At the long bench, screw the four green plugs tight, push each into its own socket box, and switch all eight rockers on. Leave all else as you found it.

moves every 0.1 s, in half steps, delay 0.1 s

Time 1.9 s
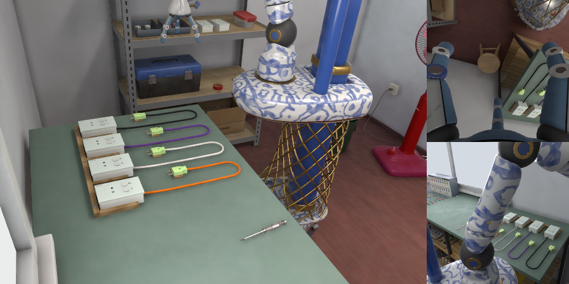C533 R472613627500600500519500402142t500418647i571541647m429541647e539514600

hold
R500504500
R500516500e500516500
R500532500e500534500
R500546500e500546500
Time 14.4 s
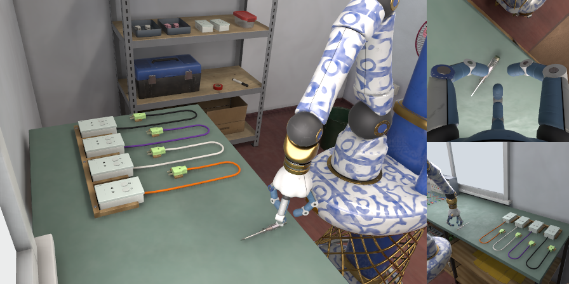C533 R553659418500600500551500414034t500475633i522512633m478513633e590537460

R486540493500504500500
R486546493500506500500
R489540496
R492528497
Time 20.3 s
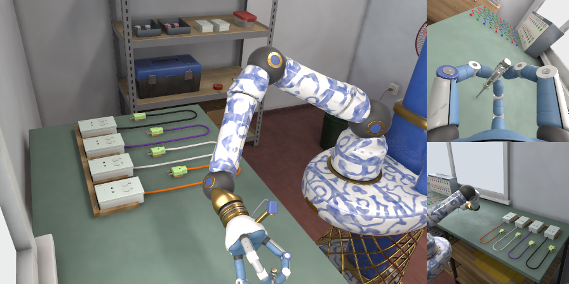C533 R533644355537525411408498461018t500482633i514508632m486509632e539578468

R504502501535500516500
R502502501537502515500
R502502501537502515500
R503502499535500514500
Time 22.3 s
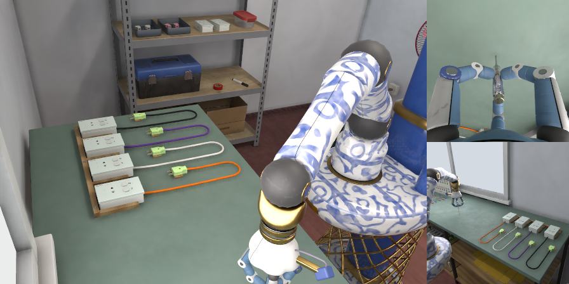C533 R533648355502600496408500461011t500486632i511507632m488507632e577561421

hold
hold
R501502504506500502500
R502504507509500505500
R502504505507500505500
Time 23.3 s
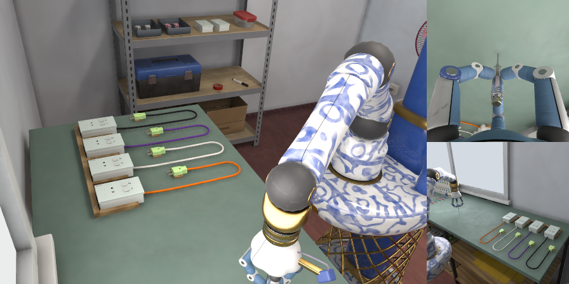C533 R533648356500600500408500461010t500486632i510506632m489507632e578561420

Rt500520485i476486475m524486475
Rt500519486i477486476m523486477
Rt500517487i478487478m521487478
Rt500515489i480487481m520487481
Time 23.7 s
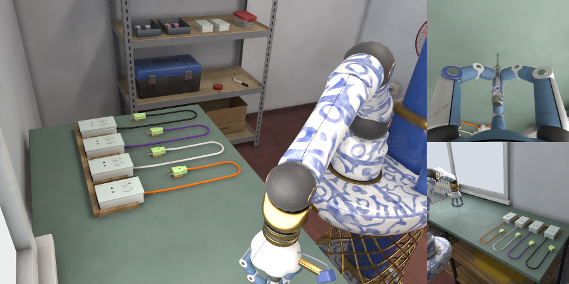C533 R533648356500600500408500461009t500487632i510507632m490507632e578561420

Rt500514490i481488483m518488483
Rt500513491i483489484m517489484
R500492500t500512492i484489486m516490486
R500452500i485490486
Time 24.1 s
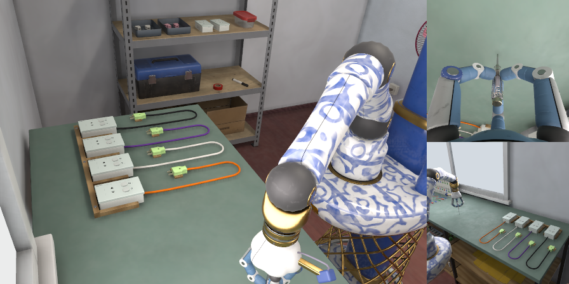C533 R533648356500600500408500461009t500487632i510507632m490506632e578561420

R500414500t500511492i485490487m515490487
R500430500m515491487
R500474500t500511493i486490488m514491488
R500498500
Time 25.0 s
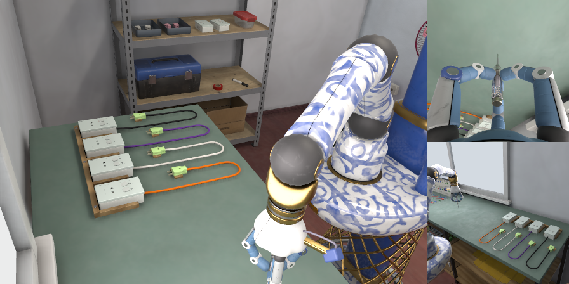C533 R533636357500600500408500461009t500487632i510506632m490506632e578558424

B500463500
B500455500
B501447500
B501441500
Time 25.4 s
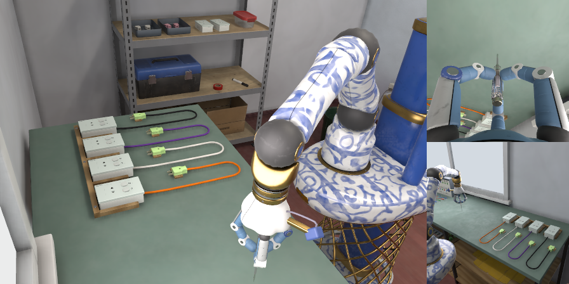C533 R526636372500600500408500461009t500487632i510506632m490506632e571558440

B501437500
B500434500
B500433500
B500434501
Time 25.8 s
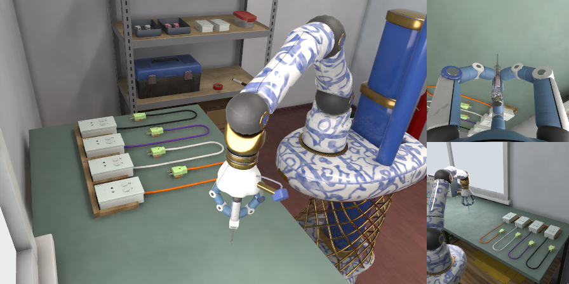C533 R515636397500600500408500461009t500487632i510506632m490506632e560558465

B501438501
B500442500
B500448500
B500457500
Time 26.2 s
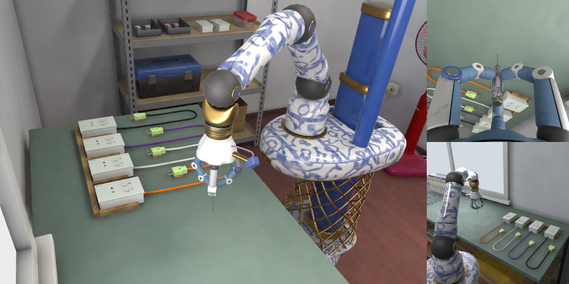C533 R505636420500600500408500461009t500487632i510506632m490506632e551558488

B501467500
B500477500
B500488500
hold
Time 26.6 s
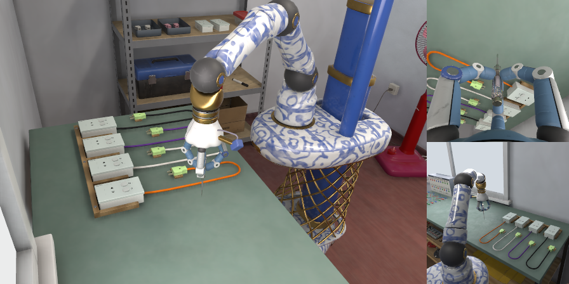C533 R500636432500600500408500461009t500487632i510506632m490506632e546558497

hold
hold
hold
hold
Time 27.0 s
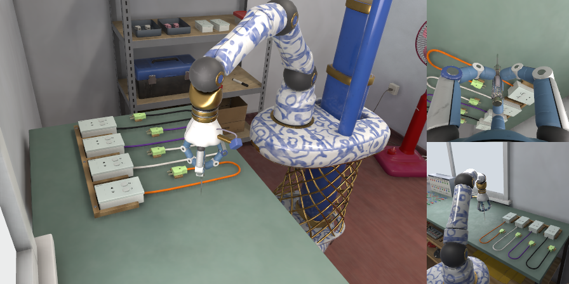C533 R500636432500600500408500461009t500487632i510506632m490506632e546558497

R500498500500492500500
R498494506500456500500t500510494i487490488
R493490513500416500500
R488490523501396498500
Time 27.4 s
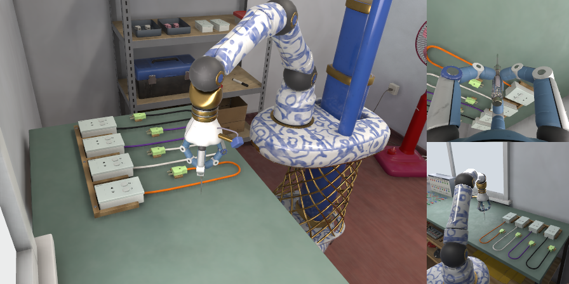C533 R500635432499600500418499443009t500487632i510506632m490506632e545557499

R485496531501392498500
R480502540501392498500
R475504546501392498500
R471506551503390499500
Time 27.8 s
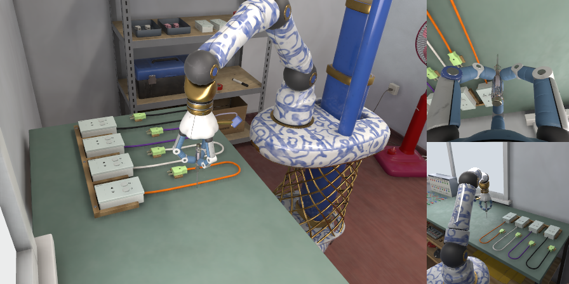C533 R496635439500600500482500402009t500487632i510506632m490506632e541555506

R470508555502390501500
R471508558500390500500
R471508560501392498500
R468510561503390499500m513491489
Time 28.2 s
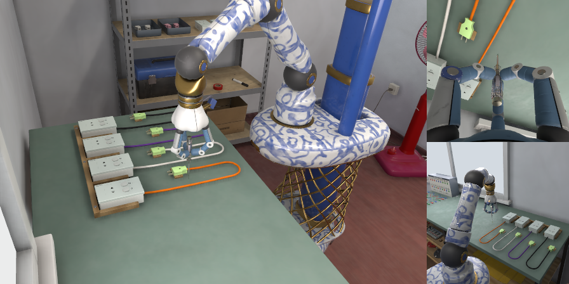C533 R490636451500600500558500418009t500487632i510506632m490506632e536553515

R469512557502390501500
R473512554500390500500
R474512550500390500500
R478512543502390501500
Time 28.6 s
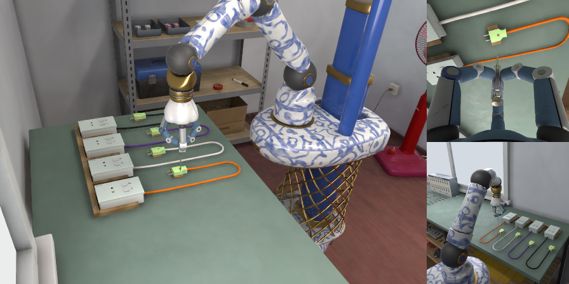C533 R485639461500600501596500474009t500487632i510506632m490506632e533552522

R484512535502390501500
R488514523500392500500
R492516516500400500500
R497510508500434500500
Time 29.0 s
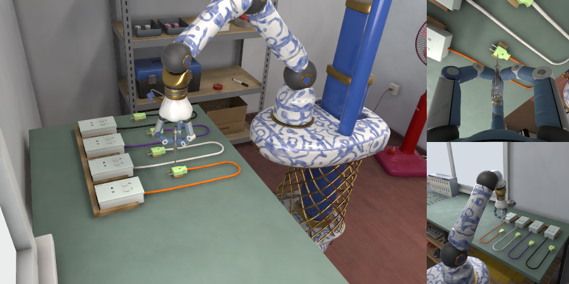C533 R480642469499600500582501558009t500487632i510506632m490506632e528554531

R499502502500474500500
hold
hold
R500506500
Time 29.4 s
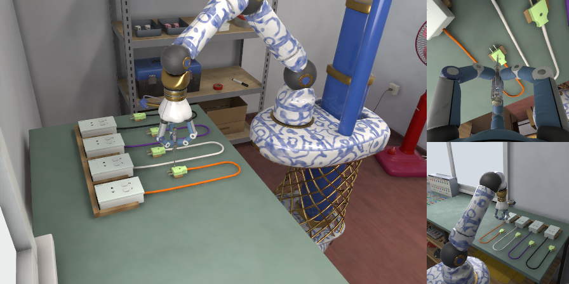C533 R480643470499600500568501573009t500487632i510506632m490506632e527554531

R500510500
R500508500
hold
hold
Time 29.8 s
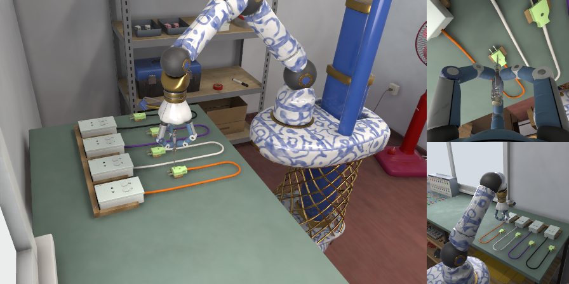C533 R480644470499600500568501573009t500487632i510506632m490506632e527554531

R500504500
R500506500
hold
hold
R500498500t500514490i482487482m518489483
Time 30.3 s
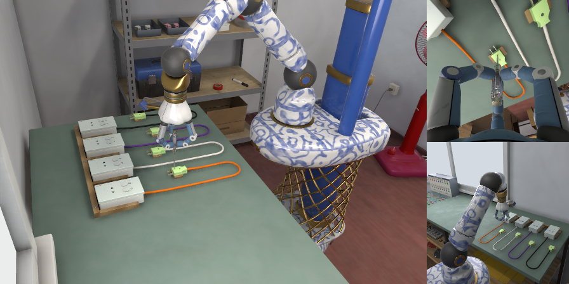C533 R480644470499600500569501573009t500487632i510506632m490506632e527554531

R500492500t500515490i481486481m519488482
R503490499
R505494498i481486480
R506500496
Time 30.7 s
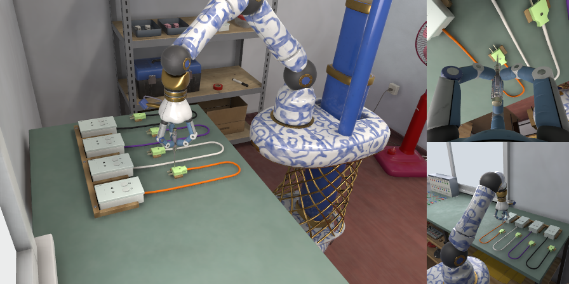C533 R481643470499600500569501573009t500487632i510506632m490506632e527554531

R506502494
hold
hold
hold
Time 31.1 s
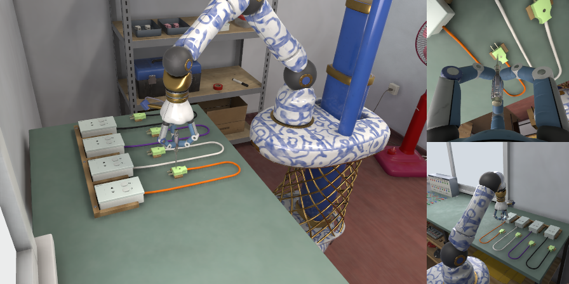C533 R481643469499600500568501573009t500487632i510506632m490506632e527554531

R510500508
R519500513
R516500510
R505502504
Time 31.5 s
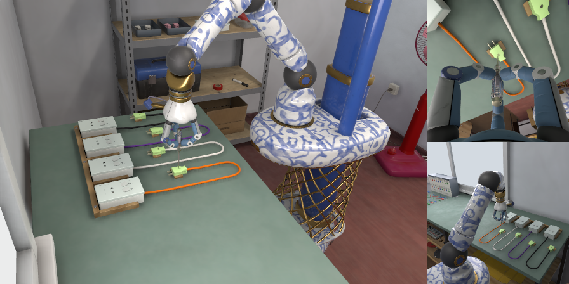C533 R484643470498600500568501573009t500487632i510506632m490506632e529552532

hold
hold
hold
R500502500
R502504501
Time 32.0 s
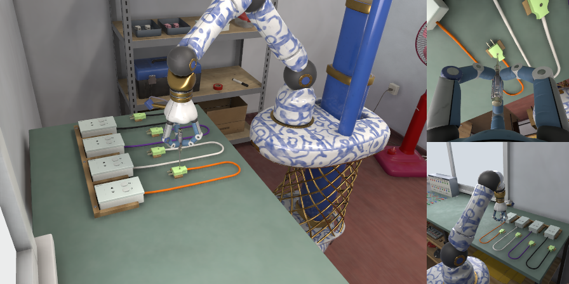C533 R484644471499600500569501573009t500487632i510506632m490506632e529552532

R502506501
R500508500
hold
hold
R500506500500544500500
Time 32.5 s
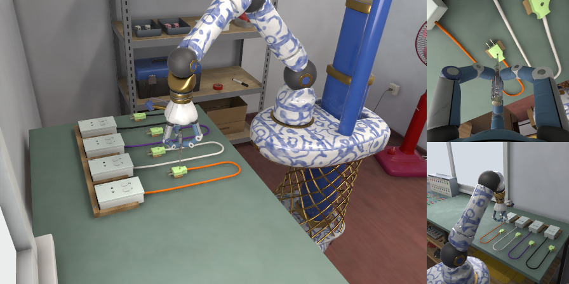C533 R484645471499600500569501573009t500487632i510506632m490506631e529552532

R500506500500588500500
R501506498500608500500
R500506500500610500500
R500506500501610498500
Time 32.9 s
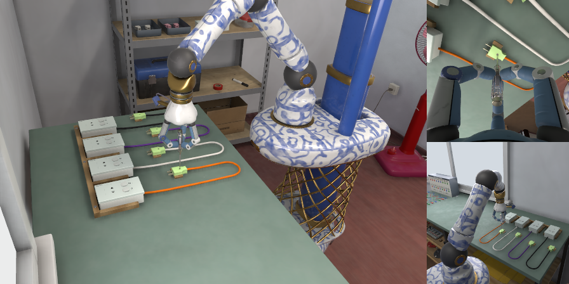C533 R484645470499600501595501532009t500487632i510506632m490506631e531551529

R500506500501612498500
R500506500502612501500
R500506500502610501500
R500506500500612500500
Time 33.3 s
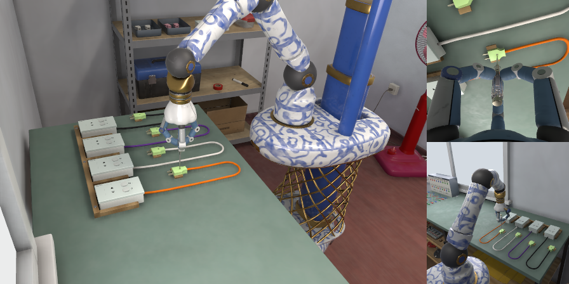C533 R484645470500600502584501446009t500487632i510506632m490506631e535550524

R499506502500612500500
R500506500500612500500
R500506500500612500500
R500506500500612500500
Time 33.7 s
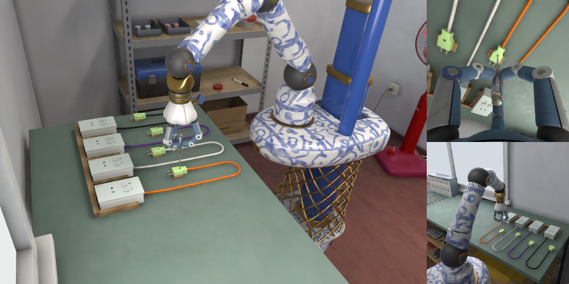C533 R484645470501600501520501402009t500487632i510506632m490506631e538550521

R500506500500610500500
R500506500500612500500
R500506500500604500500
R500506500500568500500
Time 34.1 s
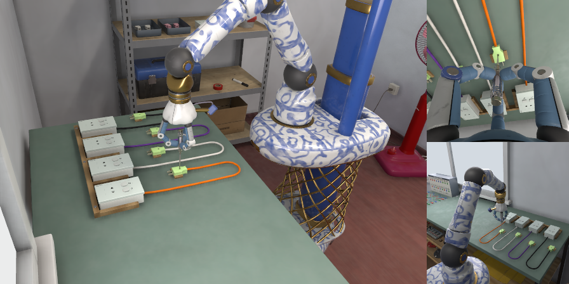C533 R484645470501600500453500412009t500487632i510506632m490506631e540549518

hold
hold
hold
R497506501501544498500
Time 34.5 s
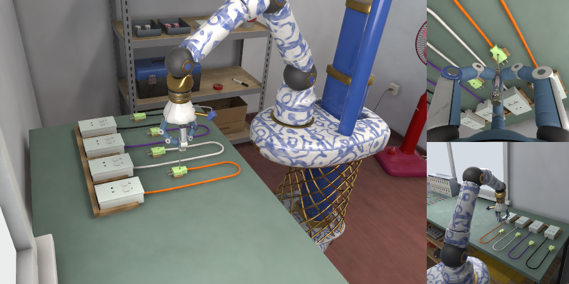C533 R484645470501600499429500429009t500487632i510506632m490506631e541549517

R497504501500588500500
R497504501500610500500
R499504502500612500500
R499504502500612500500
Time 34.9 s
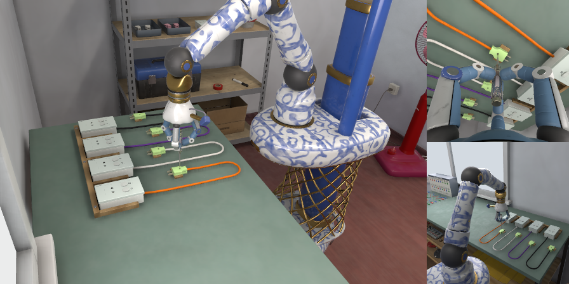C533 R483645471501600499402501481009t500487632i510506632m490506631e543549514

R502504501499612502500
R502504501499612502500
R502504501500612500500
R500504500500610500500
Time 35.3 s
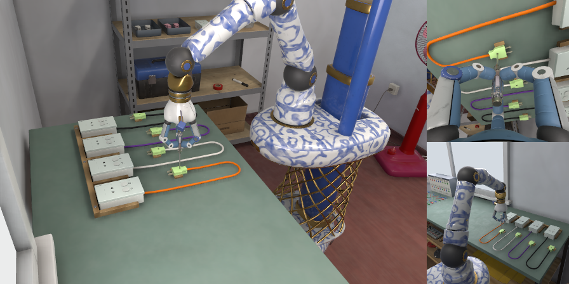C533 R483645471500600498413500549009t500487632i510506632m490506631e546549512

R502504501502610501500
R502504501501610503500
R502504501499612502500
R503504499499612502500
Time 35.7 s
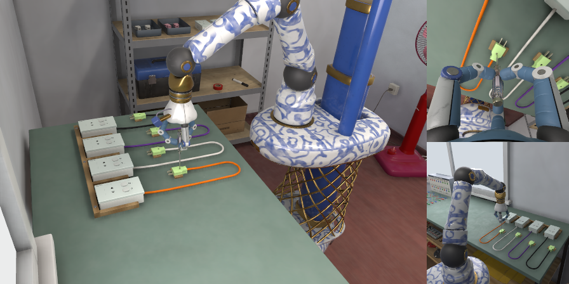C533 R484645471499600499483500598009t500487632i510506632m490506631e550550507

R501504498500612500500
R501504498502612501500
R500502500502604501500
R500502500502566501500
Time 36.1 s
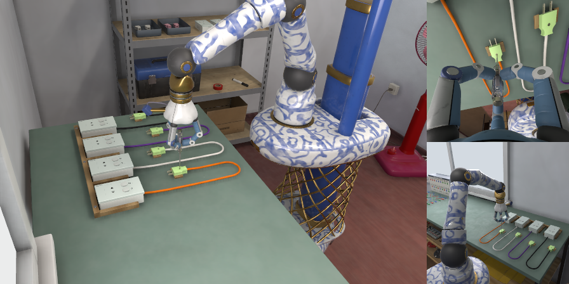C533 R484645471499600500550501587009t500487632i510506632m490506631e552551503

R500504500500528500500
hold
hold
R500494500
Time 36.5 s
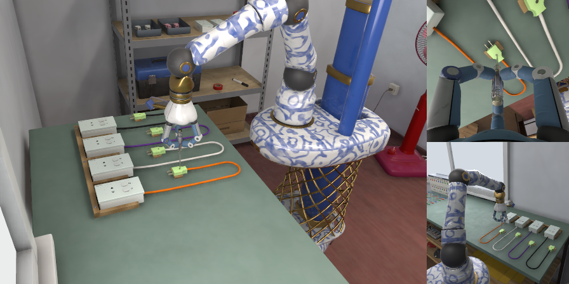C533 R484645471499600501573500568009t500487632i510506632m490506631e553552501

R500488500500492500500
R492488499500456500500
R485492499501418498500
R481500500501396498500
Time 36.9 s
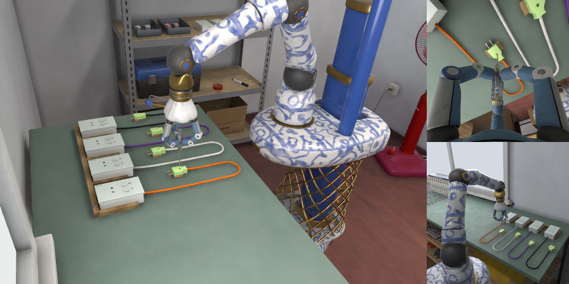C533 R483643471499600501558500582009t500487632i510506632m490506631e551551503

R481504500501398498500
R487502500499434497500
hold
hold
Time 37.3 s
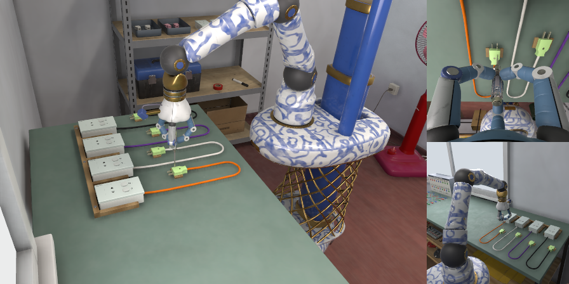C533 R480643471500600500504500600009t500487632i510506632m490506631e547552505

hold
R501500498500456500500
R501498498500410500500
R501498498500388500500
